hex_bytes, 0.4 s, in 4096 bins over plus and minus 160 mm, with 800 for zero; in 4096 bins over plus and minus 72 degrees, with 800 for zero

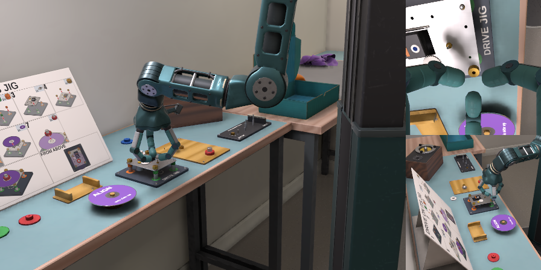R -143 481 1212, 0 100 0, 25 0 -97, 22, tips 0 -19 136, 17 10 136, -17 10 136. Base. Camera 543, -1 32 95, 100 3 0

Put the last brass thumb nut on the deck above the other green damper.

8EB6B17D78987B98E3D9A800800800800800800800800800800800800
